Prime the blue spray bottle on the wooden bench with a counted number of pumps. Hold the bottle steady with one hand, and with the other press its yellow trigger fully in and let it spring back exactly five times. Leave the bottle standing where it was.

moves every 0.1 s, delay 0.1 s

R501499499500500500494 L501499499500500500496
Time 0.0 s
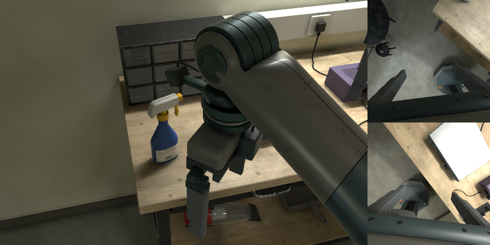C542 R605605408500600500552500586128e685565417 L514604324500600500552500586128e569577274

R490504502501498504500e493507510 L498506508504501503500
R472511506503496510489e489514519 L494515523509504509493e491505476
R450520512505493517500e485520527 L489526540516507515500e485510460
R433526516507490523491e481527535 L485534554521509520493e478518451
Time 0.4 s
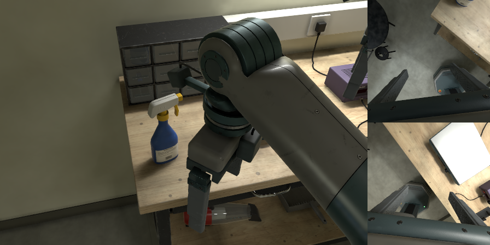C542 R599607409492600502549502587113e683568421 L512608330493600507554498584117e568578268

R422529519508489527500 L483538562526510523500e477522449
R418530520509488529491 L484538567528511525494
R417530520509488530500 L485537568529512526500
R417529519509487530491 L487537569529512526494
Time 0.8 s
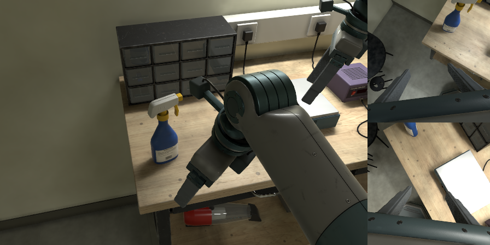C542 R573617415463593508536507593095e678577431 L505621350470589534564493576104e562585253

R417529519509487530500e482529527 L487537568529512525500
R416528519509487530491e480530525 L486536568528512525500
R424525516508488528500e479529521 L488533562526512523500
R435521512507490524500e480527518 L491527554523511520500e486516507
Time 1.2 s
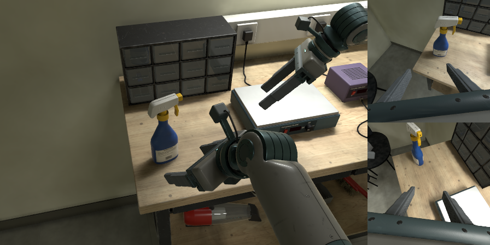C542 R547626421436576508521507597077e671586438 L500632371454564561575492566098e556592248

R446517510506491521500e480524514 L494523545519510517500e486517511
R451514508506492519500 L495520541517509516500e477531512
R451514507506492519500 L493520540517508515500e464555512
R448515506506492519500 L491519541517508516500e457574513
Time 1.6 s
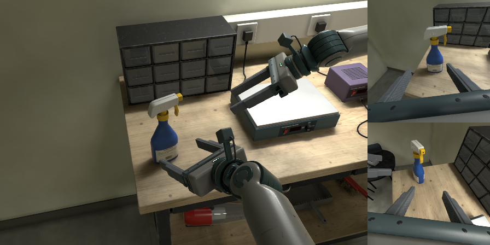C542 R530632424420560506511504599077e666592442 L497640385450542576582495556098e549601251

R450514505505492518500 L488517539517507515500e458583514
R455512503504493516500 L488513535516507514500e464583515
R468508502503495512500 L490507525513505511500e475565512
R482504500 L493503513e485543509
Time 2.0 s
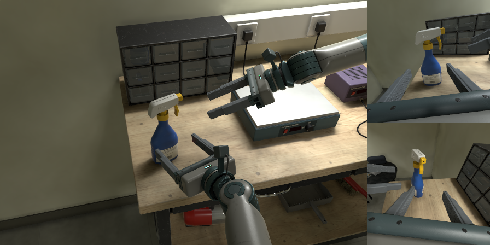C542 R514636425411545502502501600077e658600444 L493645397452522585587499549098e538624255

hold
R500498499501500502500
hold
hold
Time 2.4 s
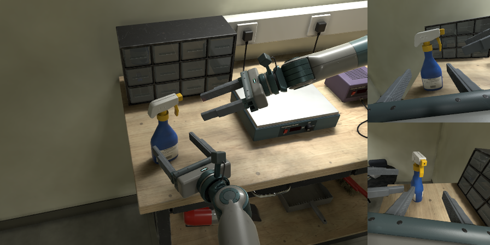C542 R513637425409542501501500600077e656601444 L492645398452517586587500549098e536629255

hold
hold
R501499500
hold
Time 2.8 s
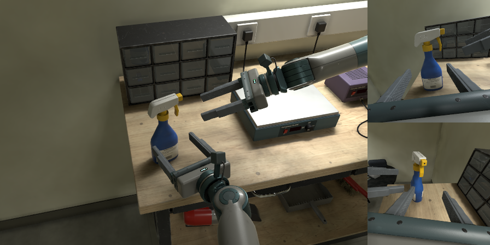C542 R512637425409542501501500600077e656601444 L492645398452517586587500549098e536629255

R502498500 L502498500
L503498500
hold
hold
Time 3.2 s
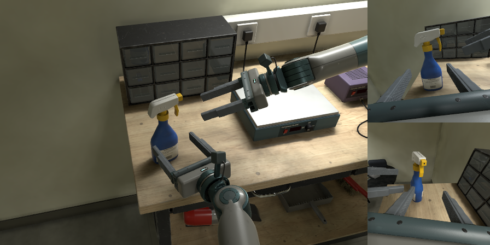C542 R513637425409542501502500600077e657601444 L492645398452517586587500549098e536629255

hold
R499499499500500500460 L500498502
R489499495500501500460 L493496515500501500500
R477500491500502500460 L486495530500502500500
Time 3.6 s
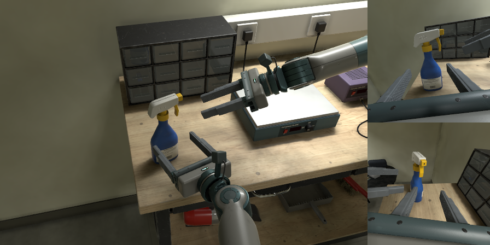C542 R511636424409542502502500600024e656601444 L491645400453517586588500548098e536629256

R467500488500503500463 L480498542500503500500
R464501489500503500500 L478502546500503500477
R469499492500503500500 L482504539
R478499495 L487503530500502500500
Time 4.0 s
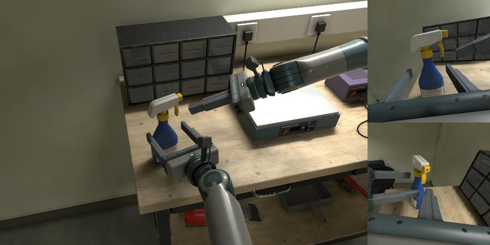C542 R500637421410543504505500600000e645602437 L484646413456518588589500545075e537627270

R488498497500502501500 L494501517
hold
L500499502
L501499501500500501460
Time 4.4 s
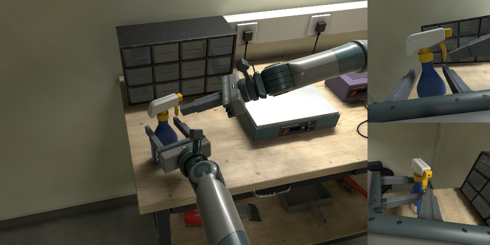C542 R498637421410542506506500600000e642602435 L483646416456518588590500544075e537627275

L501499500500500501460
L501499500500500500460
L501499500500500500490
R500499499 L501499500500500500490
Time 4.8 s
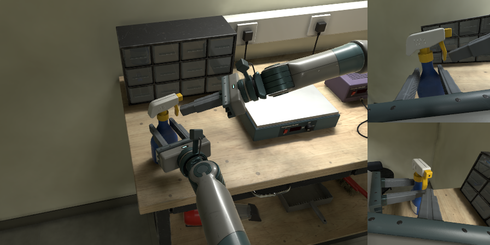C542 R498637421410542506506500600000e642602435 L483646417456518588590500544050e537627275

R497499498 L502502500500500500490
R494499496 L503505501
R492498494 L505507502
R493498494 L507508503500500500500
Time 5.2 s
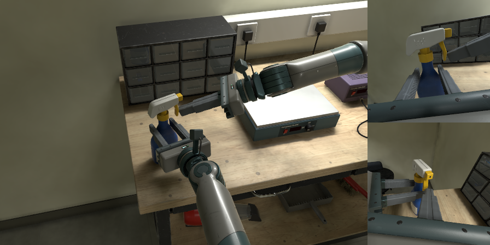C542 R496637420410542506507500600000e641603434 L483646417456517588589500545049e537629275

R494498495
hold
hold
hold
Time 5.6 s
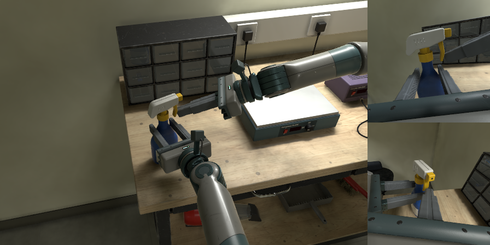C542 R495637419410543506507500600000e639603433 L483646416455516588589500545049e536630275

R493496495 L508510505
R489495492 L509511506
R488495492 L510512507
R490494493 L511513508
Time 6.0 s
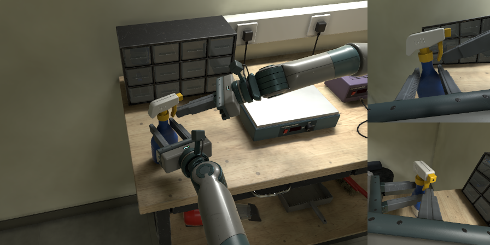C542 R493637418410543507507500600000e637603432 L483646416454515588589500546049e536631275

hold
L512514508
hold
hold
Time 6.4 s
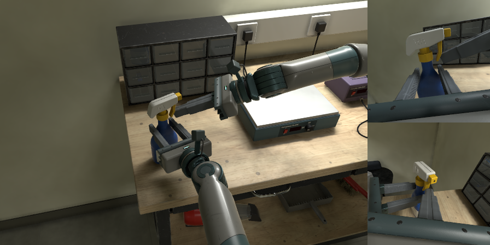C542 R493637419410544507508500600000e637604431 L483646417454515587588500547049e536632276

R501497497 L510511506
R507498500e506499504 L507509504
R512499503e511498508 L504508502
R514498505 L502507500
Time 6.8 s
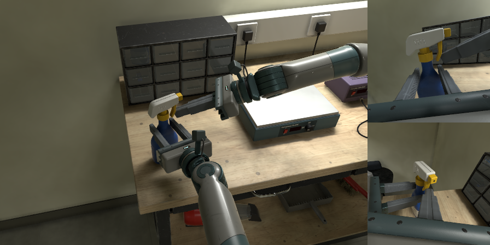C542 R494637419410543507507500600000e639603432 L483646417455515588589501546049e536631275

R506498501 L503507502
R495498496 L506509504
R486497492 L508511506
R482495490 L510513507
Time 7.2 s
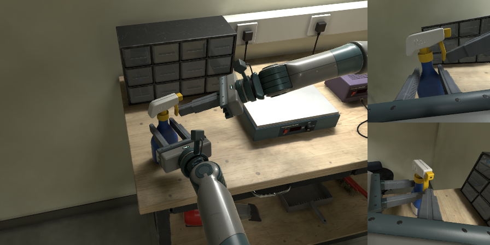C542 R495637420410543506507500600000e639603433 L483646417455516588589501546049e536630275

R485494491 L511514508
R491494494
R500496497 L509512506
R507498500 L507509504
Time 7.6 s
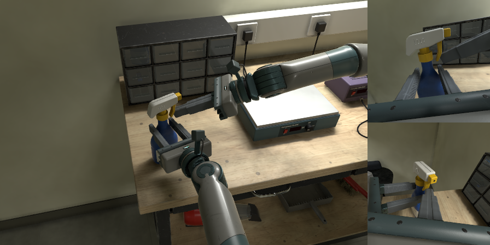C542 R493637419410544507507500600000e637603431 L483646417454515587588501547049e536632276

R513498503 L504508502
R515498504 L501507500
R506498500 L503507502
R494498495 L506509504
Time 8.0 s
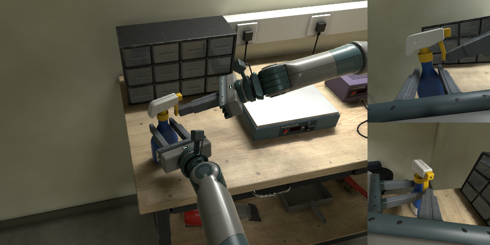C542 R496637420410543506507500600000e641603434 L483646417456516588589501545049e536630275

R486496491 L508511506
R483495490 L510513507
R486494491 L511514508
hold
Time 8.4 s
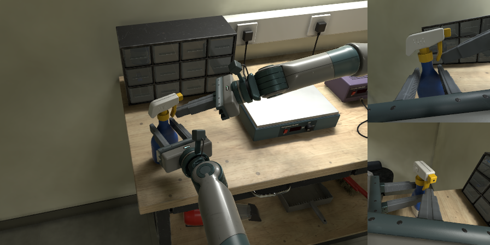C542 R493637419410543507507500600000e637603431 L483646417454515587588500547049e536632276

R500496497 L509512506
R507498500 L507509504
R513498503e511497507 L504508502
R515498504 L501507500
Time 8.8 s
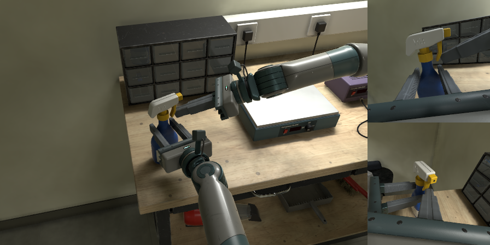C542 R495637420410543507507500600000e639603432 L483646417455516588589501545049e536631275

R506498500 L503507502
R494498495 L506509504
R486497492 L507511506
R483495490 L510513507
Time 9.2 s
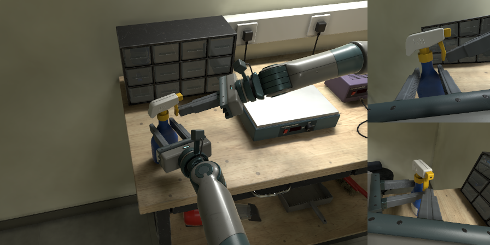C542 R495637420410543506507500600000e639603432 L483646417455516588589501545049e537630275

R486494491 L511514508
hold
R499496497 L509512506
R507498500 L507509504
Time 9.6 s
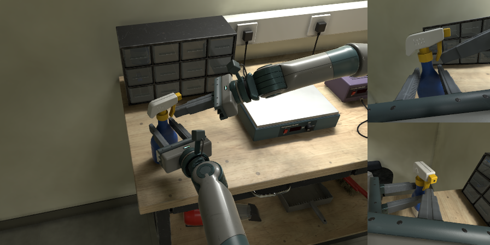C542 R493637419410544507507500600000e637603431 L483646417454515587588500547049e536632276

R513499503 L504508501
R515498504 L502507500
R506498500 L503508501
R494498495 L506509504
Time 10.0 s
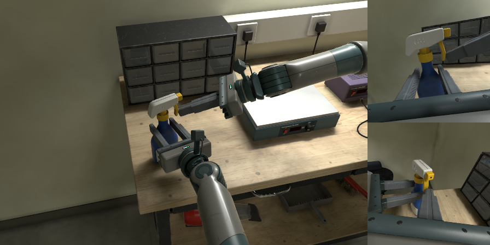C542 R496637420410542506507500600000e641602434 L483646417456516588589501545049e536630275

R486497491 L507511506
R483495490 L510513507
R486494491 L511514508
hold
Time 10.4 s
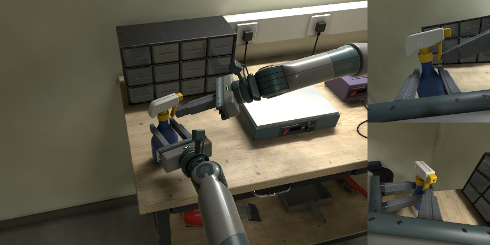C542 R493637419410543507507500600000e637603431 L483646417454515588589501546049e536632276

R493494494
hold
hold
hold
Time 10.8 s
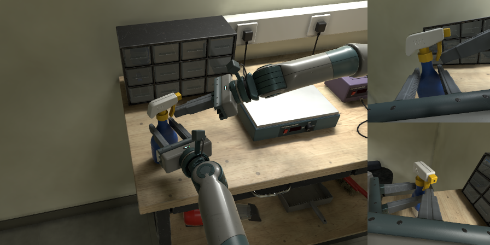C542 R493637419410544507508500600000e637603431 L483646417453515587588500547049e536632276

R501497497 L510512506
R508498500 L507509503
R513499503 L504508501
R516498505e514497510 L501506499
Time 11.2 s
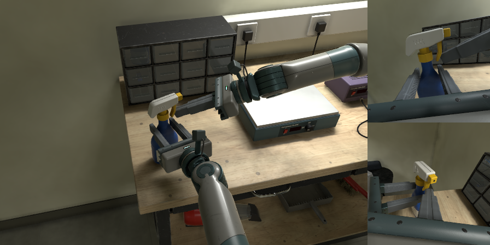C542 R495637420410543507507500600000e639603432 L483646417455516588589501545049e536631275

R517498504e514496510 L501504499
R518498503e515495509 L501502500499501499530e503490504
R523497502 L500501500e503491504
R527496503 L500500499499500499540e503492503
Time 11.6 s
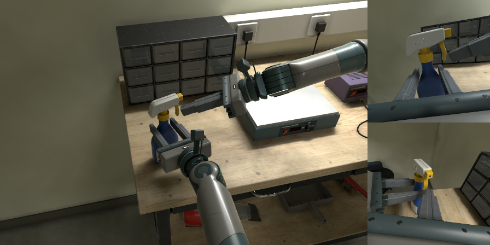C542 R500636421410542506506500600000e644601435 L483647417456517588590500544079e537629276

R530494501 L502495498500500500515
R531492500 L504495494500500500510
R530491499 L508495484
R529492499 L514494472500500500509
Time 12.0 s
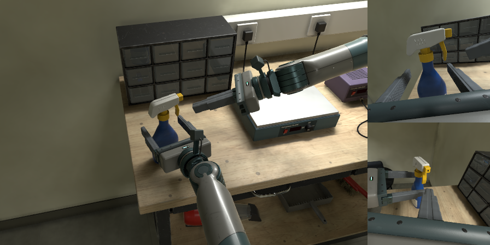C542 R509635421409542506506500600000e652598439 L484646415456517588590500544101e537628274

R528491499 L521491459
R529491498500500500540 L527488451500500500510
R529490499500500500540 L532488447
R528489498500499500540 L536490447500500500508
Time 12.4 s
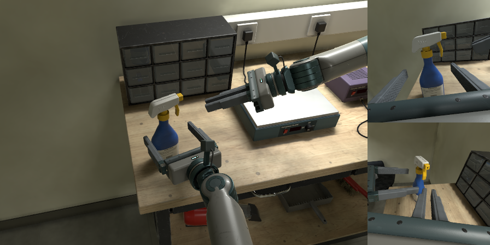C542 R518632421409542506506500600040e660596442 L491643402456517588589500545120e537627258

R526490499500500499540 L542492450e506495449
R524491499500500499540 L546495455e507496455
R521492499500500500540 L545497464e506498464
R518494498500500500536 L540499472e505500474
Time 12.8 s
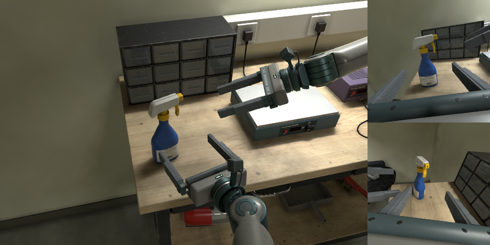C542 R525629421410542506506500600119e667594444 L504641387455516588589500545128e539626243

L527500483e502503485
R506498499
hold
hold
